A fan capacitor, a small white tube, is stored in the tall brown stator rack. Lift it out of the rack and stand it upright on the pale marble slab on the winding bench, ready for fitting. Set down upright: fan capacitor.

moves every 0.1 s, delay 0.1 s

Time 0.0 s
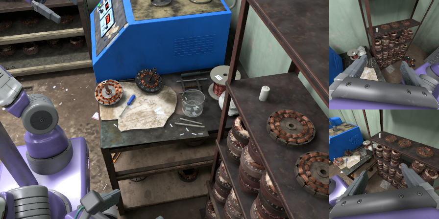C547 R487637316555552565580487442094e385621303 L420629484582549470460513409094e351621433

hold
L506502499
L516504498500500500476
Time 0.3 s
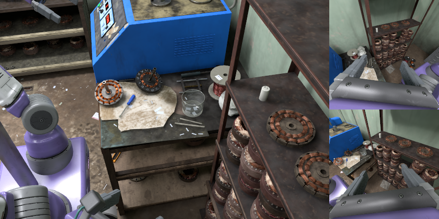C547 R487637316555552565580487442094e385621303 L420629484582549471460513409094e351621433

L530508496
L541511494
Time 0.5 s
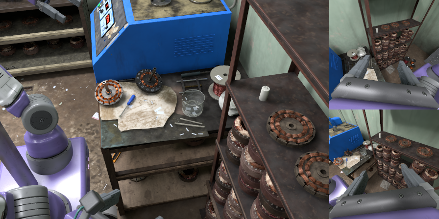C547 R487637316555552565580487442094e385621303 L425630484582549470460513409073e351620433

L549514492500501500500
L552515491500502500500
